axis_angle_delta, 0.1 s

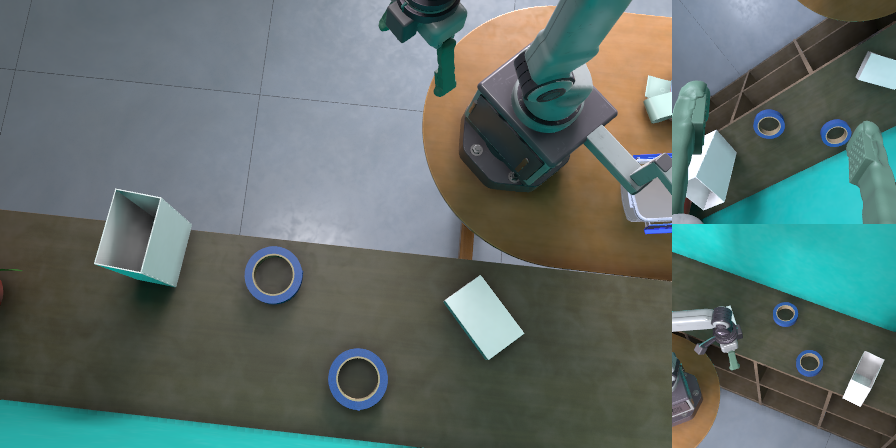R 256 -118 490, 0 5 -100, 5 100 5, 100. Camera 570 107 1200, -13 -16 -98, -78 63 0

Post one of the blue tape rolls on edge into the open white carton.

position: 2.1 -1.0 -1.7; rotation: 0.64 0.07 -0.76 9.8
